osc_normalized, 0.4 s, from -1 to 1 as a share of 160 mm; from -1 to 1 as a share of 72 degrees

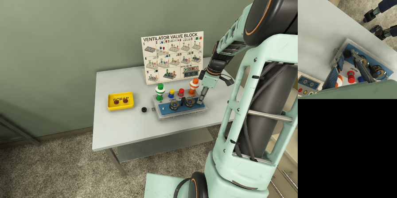R 505 -81 77, 0 0 -100, -93 37 0, 29. Base. Camera -2 145 610, 65 8 -75, 13 -99 0

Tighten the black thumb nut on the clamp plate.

[-0.002, 0.002, 0.000, 0.000, -0.002, -0.002, 0.37, 0.000, 0.000, 0.000]
